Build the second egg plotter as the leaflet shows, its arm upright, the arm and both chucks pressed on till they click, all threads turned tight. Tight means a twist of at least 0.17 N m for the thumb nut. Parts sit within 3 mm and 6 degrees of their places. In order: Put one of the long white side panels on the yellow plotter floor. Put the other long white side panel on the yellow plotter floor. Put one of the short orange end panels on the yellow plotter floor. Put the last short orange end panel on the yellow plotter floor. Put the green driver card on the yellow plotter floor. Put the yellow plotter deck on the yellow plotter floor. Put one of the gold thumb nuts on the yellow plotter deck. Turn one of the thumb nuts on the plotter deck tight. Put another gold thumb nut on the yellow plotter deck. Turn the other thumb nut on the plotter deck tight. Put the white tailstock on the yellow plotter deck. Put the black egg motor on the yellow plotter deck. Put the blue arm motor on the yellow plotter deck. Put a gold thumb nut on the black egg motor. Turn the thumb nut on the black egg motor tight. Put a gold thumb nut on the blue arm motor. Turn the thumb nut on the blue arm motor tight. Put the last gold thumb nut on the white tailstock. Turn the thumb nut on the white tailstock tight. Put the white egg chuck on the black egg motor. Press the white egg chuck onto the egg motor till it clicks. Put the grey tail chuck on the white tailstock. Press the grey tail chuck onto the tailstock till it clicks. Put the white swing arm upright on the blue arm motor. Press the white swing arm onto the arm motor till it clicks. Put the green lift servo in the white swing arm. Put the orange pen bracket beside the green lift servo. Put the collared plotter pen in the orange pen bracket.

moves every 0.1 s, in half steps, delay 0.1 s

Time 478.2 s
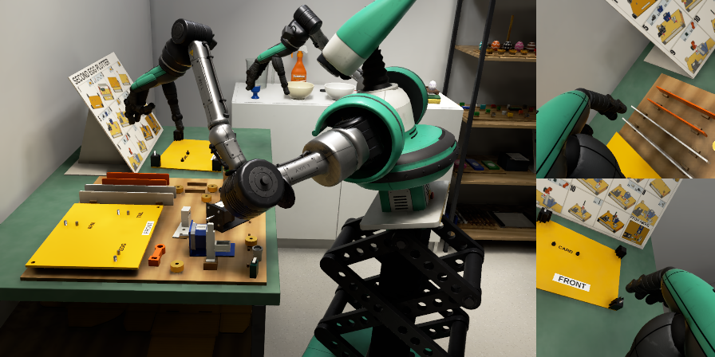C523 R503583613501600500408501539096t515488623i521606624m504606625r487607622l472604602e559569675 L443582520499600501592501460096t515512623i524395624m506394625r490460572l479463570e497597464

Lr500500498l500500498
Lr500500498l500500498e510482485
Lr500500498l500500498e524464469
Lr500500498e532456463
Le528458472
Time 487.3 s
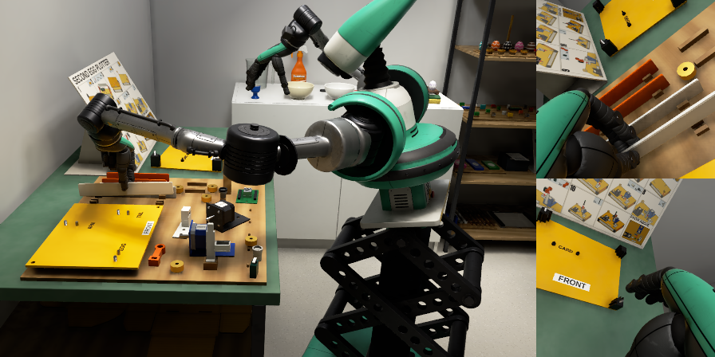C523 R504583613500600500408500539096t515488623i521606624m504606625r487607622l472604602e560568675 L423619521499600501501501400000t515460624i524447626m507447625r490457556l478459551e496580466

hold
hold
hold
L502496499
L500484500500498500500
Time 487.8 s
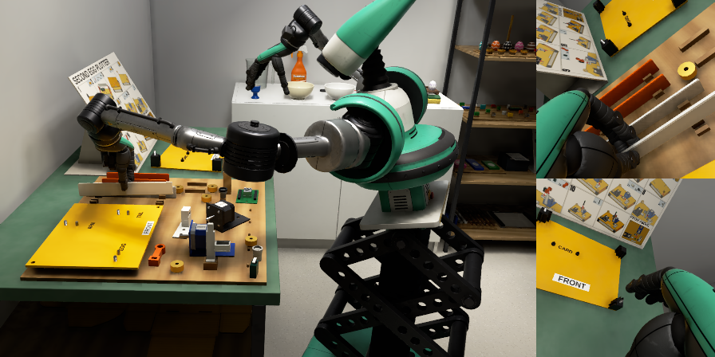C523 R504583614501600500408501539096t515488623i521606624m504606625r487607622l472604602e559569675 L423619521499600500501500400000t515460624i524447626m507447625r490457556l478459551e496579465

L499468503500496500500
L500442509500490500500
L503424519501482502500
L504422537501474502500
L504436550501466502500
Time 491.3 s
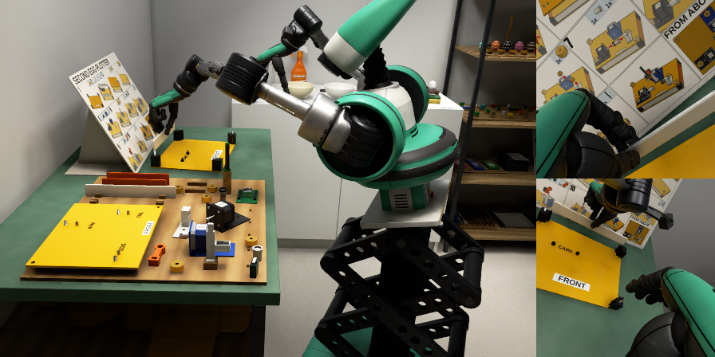C523 R504583614501600499408501539096t515488623i521606624m504606625r487607622l472604602e559569675 L428617616497600495600503491000t515460624i524447626m507447625r490457556l478459551e488561537

hold
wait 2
L502502499499500498500
L502506499498500496500
L502512499
L500514500
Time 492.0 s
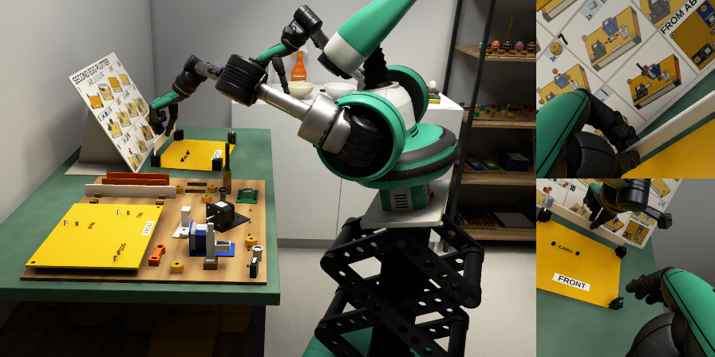C523 R504583614501600500408501539096t515488623i521606624m504606625r487607622l472604602e559569675 L428618616500600494600500490000t515460624i524447626m507447625r490457556l478459551e488562537

L500514500
L500510500
hold
hold
hold
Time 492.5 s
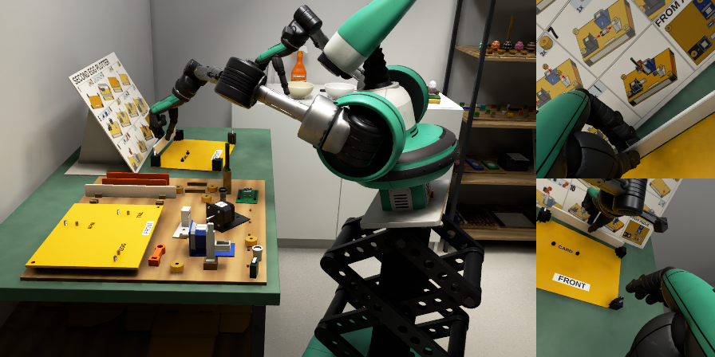C523 R504583614501600500408501539096t515488623i521606624m504606625r487607622l472604602e559569675 L428621616500600494600499490000t515460624i524447626m507447625r490457556l478459551e488564538

L502504499
L502510499
L500520500
L500524500
L500522500
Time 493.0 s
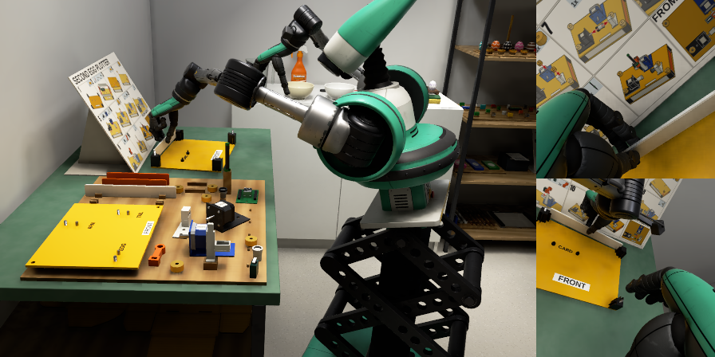C523 R504583614501600500408501539096t515488623i521606624m504606625r487607622l472604602e559569675 L428624616500600494600499490000t515460624i524447626m507447625r490457556l478459551e487564537

L500514500
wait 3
Lt503484494i498509497m499508496
Lt501494498i499503499m500503499
Lt500501500i500499500m500499500
Lt500501500i500499500m500499500
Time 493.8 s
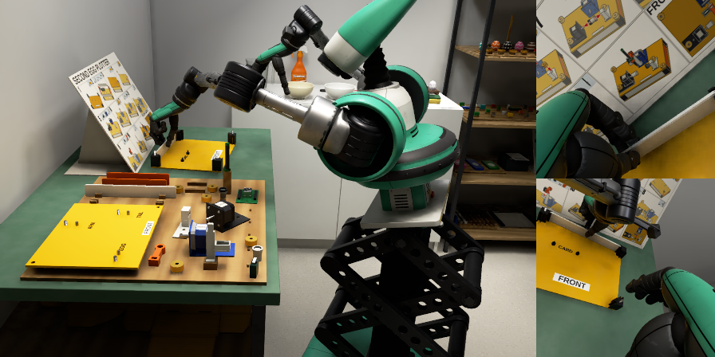C523 R504583614501600500408501539096t515488623i521606624m504606625r487607622l472604602e559569675 L428626616500600494600500490000t515461625i524447626m507447625r490457556l478459551e487566538

Lt500502500i500498500m500498500
Lt500502500i500498500m500497500
Lt500505500i500493500m500494500r500501501l500501501
Lt500505500m500494500r500501502l500501504
Lt500503500r500502506l500501503
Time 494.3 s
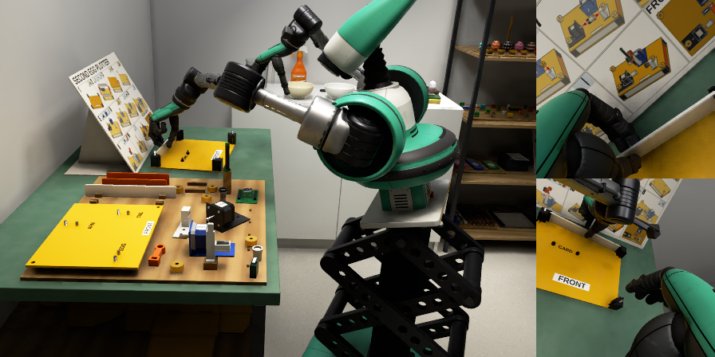C523 R504583614501600499408501539096t515488623i521606624m504606625r487607622l472604602e559569675 L428627616500600494600499490009t515466625i524442626m507442625r490457556l478459552e487566538

Lr500501504l501501506
Lr500503504l501501504
Lr500502504l501501504
hold
R502496508 L502490499
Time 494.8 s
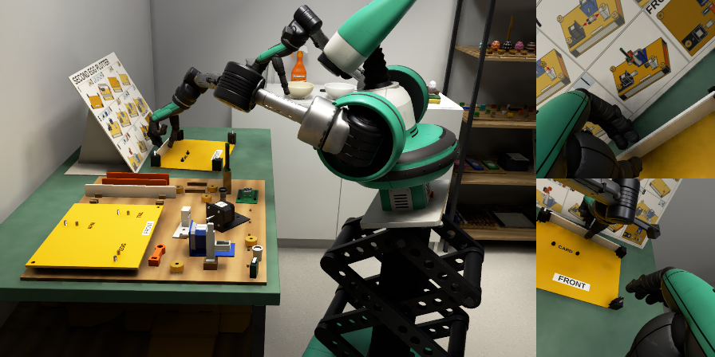C523 R504583614501600500408501539096t515488623i521606624m504606625r487607622l472604602e559569675 L428627616500600494600499490014t515468625i524439626m507439626r490461563l479461558e487566538

R503494519500498500500e523496513 L501480497r500499501l500500501
R509492543500496500500e554488526 L499462494500506500500r500499501e502478492
R515490567500496500500e581488534 L499452489500514500500t500501500i500499500m499499500r500499501
R519490587500496500500e593504539 L498448471500524500500r500499502
R521496595500494500500 L498458454500532500500m500499500
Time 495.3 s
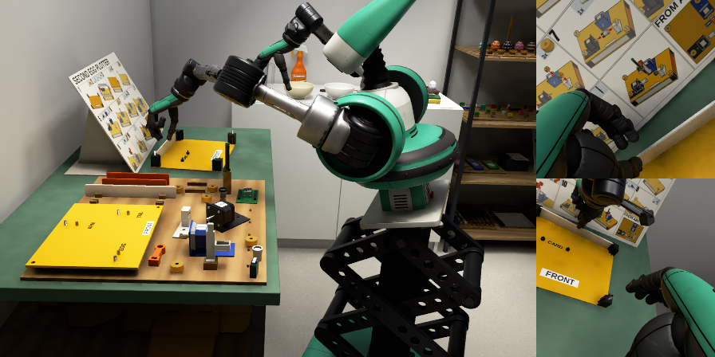C523 R506582624501600499407501537096t515488623i521606624m504606625r487607622l472604602e569567679 L428619614499600494599500484015t515468625i524438626m506438626r490460565l478461560e487562535

R521500600500494500500 L497468434502536499500r500500501
R519502601502494499500 L496474423502538499500
R519506596502496499500 L495480414502540499500
R518510590500496500500 L496482412502540499500e501506391
R515514576500496500500 L496486407503540496500e509508393
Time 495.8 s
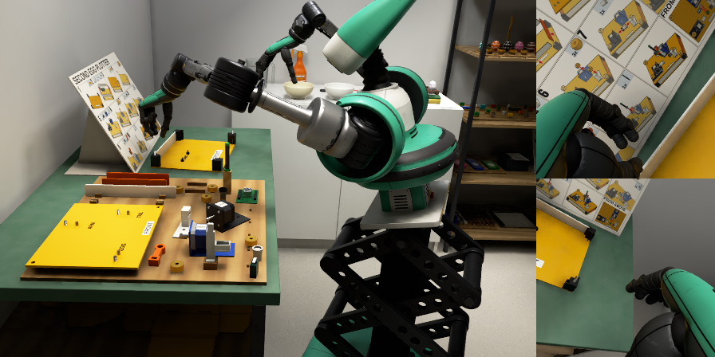C523 R511582648501600500405501532096t515488623i521606624m504606625r487607622l472604602e590575686 L427612596497600496588501453016t515469625i524438626m507438626r490460566l479461560e484559511

R514516561500496500500 L495490405501538497500e514518398
R509514538503496501500 L496494403501538497500e514530407
R504512520 L496498403501540497500e518534414
R499506507 L494498404501540497500
R499500503500500500500 L495498405501540497500
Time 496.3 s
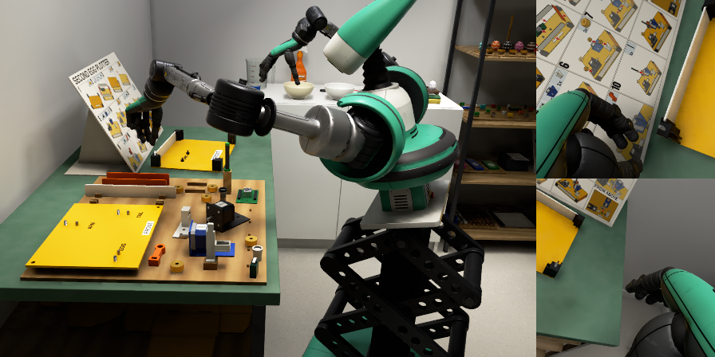C523 R513586660500600500404500529096t515488623i521606624m504606625r487607622l472604602e602579687 L425610573497600498567500426016t515469625i524438626m507438626r490460566l479461560e488565486

L497500404501540497500
R502500499 L496502407501540497500
L494504408501540497500
L496508412501540497500
L496510416499540498500e513514477
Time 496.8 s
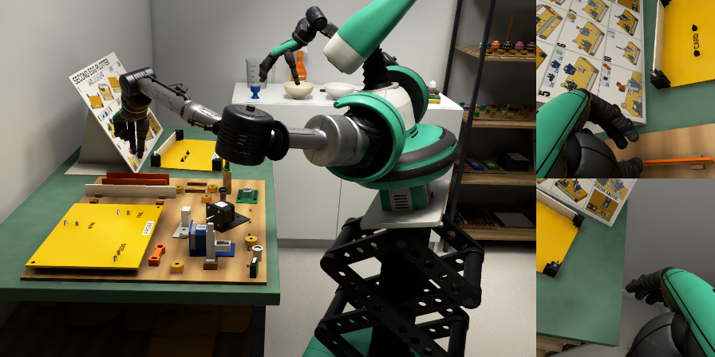C523 R513586660500600500404500529096t515488623i521606624m504606625r487607622l472604602e602579687 L424610549498600500539501408016t515469625i524438626m507438626r490460566l479461560e493573471

L497512422499540498500
L497516434499540498500
L499522446501536497500
L497518465499528498500
L499514480499518498500
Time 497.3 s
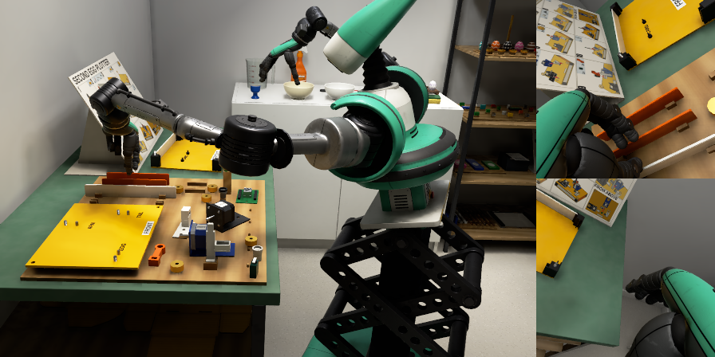C523 R513586660500600500404500529096t515488623i521606624m504606625r487607622l472604602e602579687 L423614533499600501507501400016t515469625i524438626m507438626r490460566l479461560e494577468

L499506494499510498500
L502502499
hold
hold
hold
L499512498
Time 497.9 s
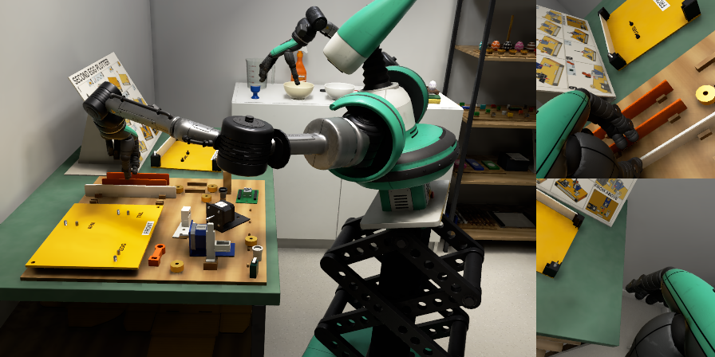C523 R513586660500600500404500529096t515488623i521606624m504606625r487607622l472604602e602579687 L423616531500600500500500400016t515469625i524438626m507438626r490460566l479461560e493578470

L499526498
L501540497498498501500
L501542497
L502534499
L500522500
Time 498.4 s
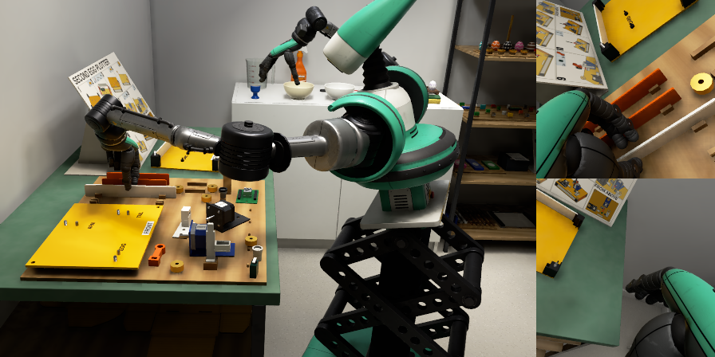C523 R513586660500600500404500529096t515488623i521606624m504606625r487607622l472604602e602579687 L423623531499600500501500400016t515469625i524438626m507438626r490460566l479461560e494580469

L500510500
hold
hold
Lt500496500i500505500m500503500
Lt500494500i500507500m500506500
Lt500494500i500508499
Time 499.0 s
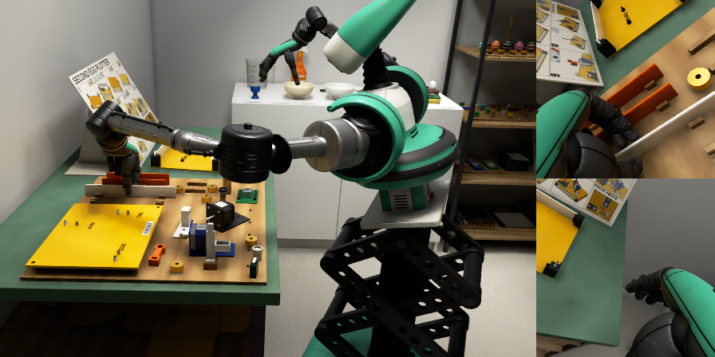C523 R513586660500600500404500529096t515488623i521606624m504606625r487607622l472604602e602579687 L423626531499600500501500400015t515468625i524438626m507438626r490460566l479461560e494581468

Lt500494500i500508499m500506500
Lt500494500m500506500
Lt500499500i500501500m500506500
Lt501492497i498504498m499503498r500500499l500500499
Lt502483493i497508497m499505496r500500497l501500497
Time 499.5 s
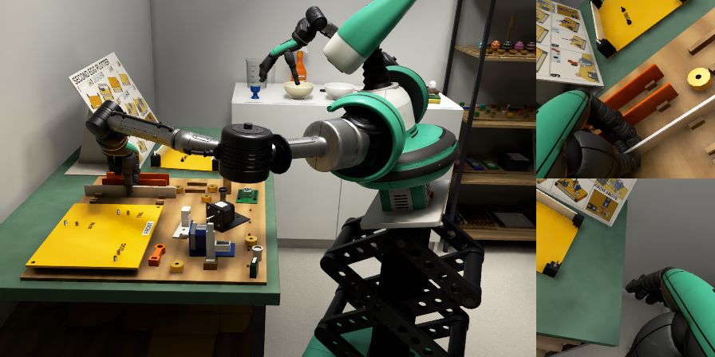C523 R513586660500600500404500529096t515488623i521606624m504606625r487607622l472604602e602579687 L423625531499600500501500400001t515462626i525446626m507446626r490460566l479461560e494581468

Lt502476490i497511495m499508494
L500496500t502479491r500500497
L500490500i497513495m499510495r500500497l501500497
L500480500r500500497e499486503
L500472500r500500497
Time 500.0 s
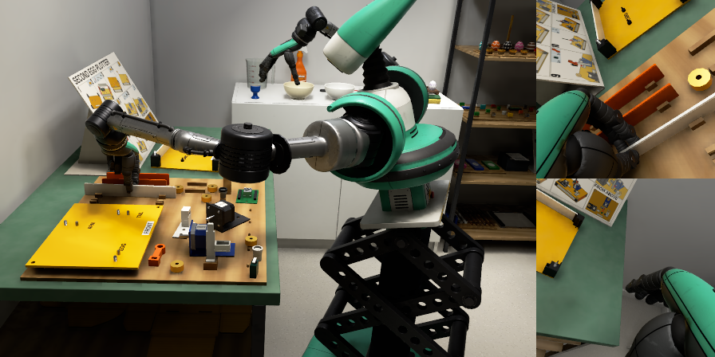C523 R513586660500600500404500529096t515488623i521606624m504606625r487607622l472604602e602579687 L423625531499600500501500400000t515460624i523446626m506446625r490460562l479461556e494581468

L500470500r500500497l500500498
L502478499
L500486500
Lr499499498l500499498
hold
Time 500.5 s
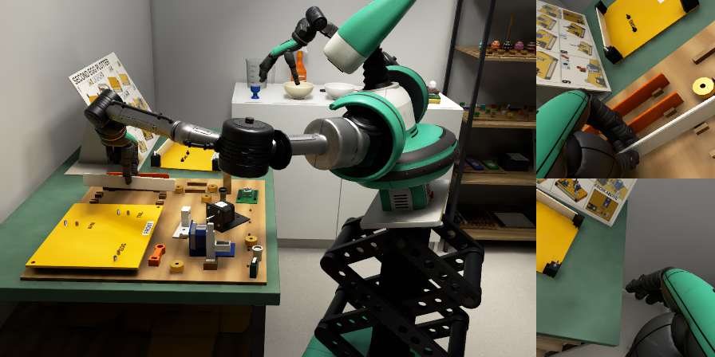C523 R513586660500600500404500529096t515488623i521606624m504606625r487607622l472604602e602579687 L423620531499600500501500400000t515460624i523447626m506446625r491460559l479461553e494579469

hold
L503490501
L505478504500496500500r500498499l500499499
L508464511502486499500
L516458521502476499500
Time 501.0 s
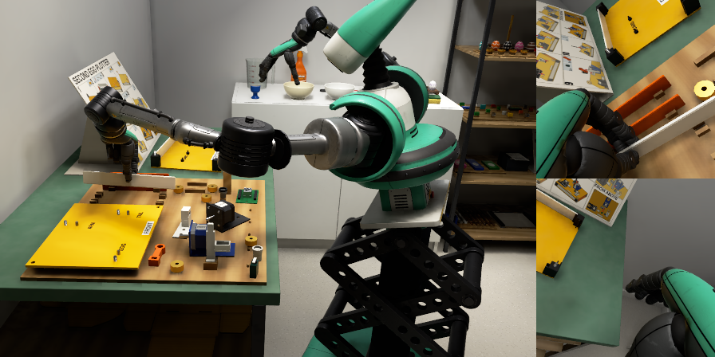C523 R513586660500600500404500529096t515488623i521606624m504606625r487607622l472604602e602579687 L423618531499600500502500400000t515460624i523447626m506446625r490459557l479460551e494578469

L526460536502468499500
L533468550500464500500
L542478566500462500500
L548484574502460499500e511488492
L553488583502460499500e506484499
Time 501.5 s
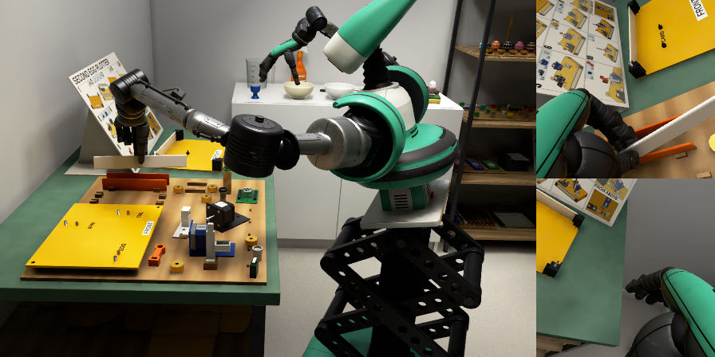C523 R513586660500600500404500529096t515488623i521606624m504606625r487607622l472604602e602579687 L430609541500600500529500404000t515460624i523447626m506446625r490458556l478459551e498576465

L558490587502460499500e501476506
L560496593502460499500
L560494597504460498500
L563494598504460498500
L565496597502460499500e474456557
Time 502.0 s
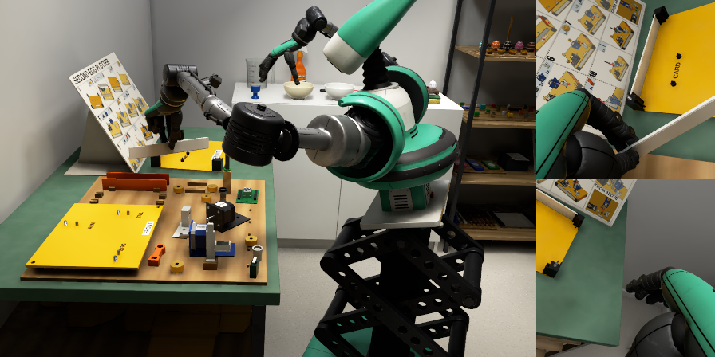C523 R513586660500600500404500529096t515488623i521606624m504606625r487607622l472604602e602579687 L444608563500600501560501420000t515460624i523447626m506446625r490458556l478459551e497571468

L563498598502460499500e472450571
L563500598502460499500e472448585
L561504594502460499500e475450595
L558502592503460501500e480452603
L555504586503460501500e486458607
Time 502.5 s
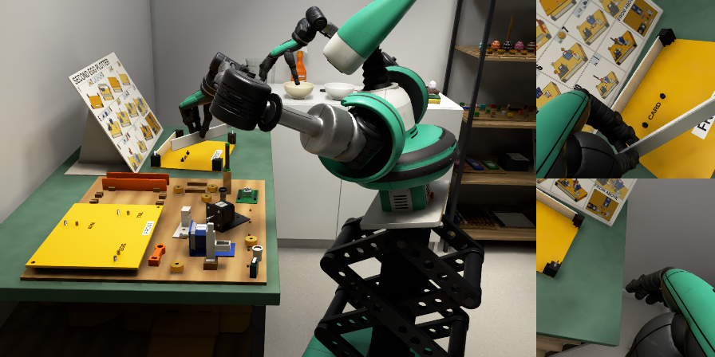C523 R513586660500600500404500529096t515488623i521606624m504606625r487607622l472604602e602579687 L460608587501600503583501444000t515460624i523447626m506446625r490458556l478459551e490559486

L554508580503460501500t501480492r500499499l500499500e493466610
L546514570503460501500e501472608
L539516561503460501500e505480599
L531524545502466499500e507488582
L523532531502472499500e504500563
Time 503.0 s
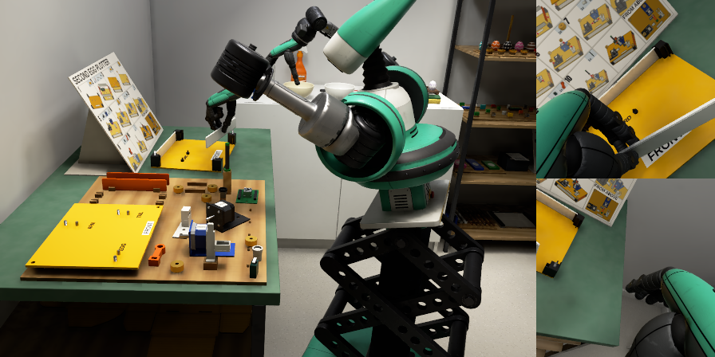C523 R513586660500600500404500529096t515488623i521606624m504606625r487607622l472604602e602579687 L473611606499600504597502476000t514460624i523447626m506446625r490457556l478458551e489550513

L511528517502482499500
L504522507
L501510502500498500500
hold
hold
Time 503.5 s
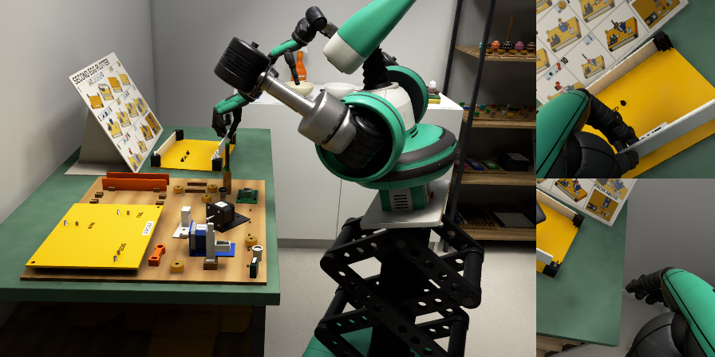C523 R513586660500600500404500529096t515488623i521606624m504606625r487607622l472604602e602579687 L476617611499600505600502490000t514460624i523447626m506446625r490457556l478458551e489551522

hold
L499500498500498500500
L499502498500496500500
L500504500498494501500
hold
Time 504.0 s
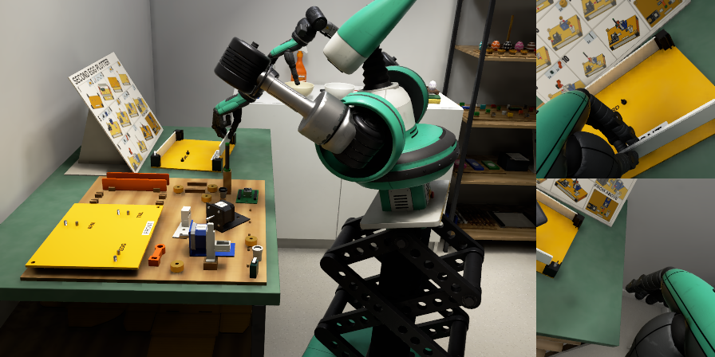C523 R513586660500600500404500529096t515488623i521606624m504606625r487607622l472604602e602579687 L476617611499600505600502492000t514460624i523447626m506446625r490457556l478458551e489551523

L502502499
L501500497500498500500
hold
hold
hold
L499502503499500498500
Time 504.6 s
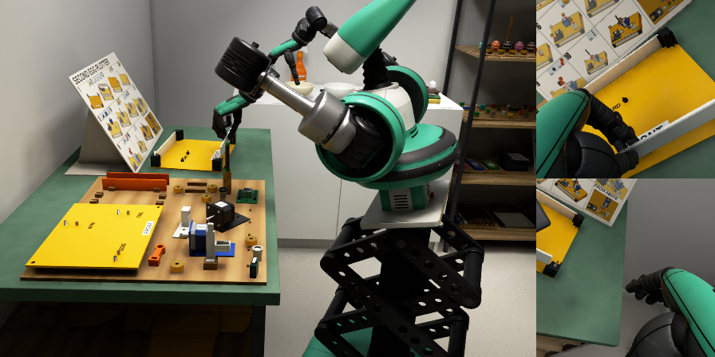C523 R513586660500600500404500529096t515488623i521606624m504606625r487607622l472604602e602579687 L476618610498600504600502494000t514460624i523447626m506446625r490457556l478458551e489551524

L499506503
L501512502
L500514500
L502512499
L502510499
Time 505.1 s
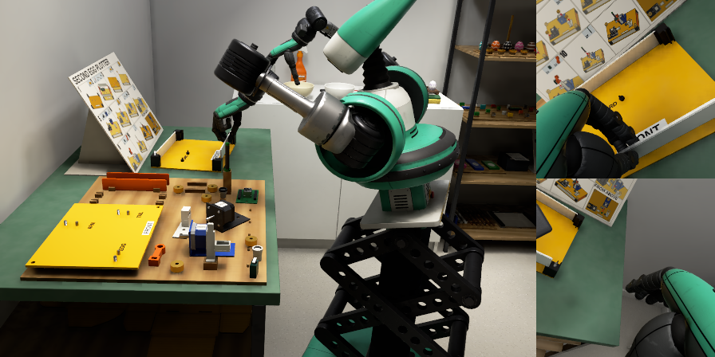C523 R513586660500600500404500529096t515488623i521606624m504606625r487607622l472604602e602579687 L476620611499600504600501494000t514460624i523447626m506446625r490457556l478458551e489552525

hold
L500502500
hold
hold
L500494500493502499500
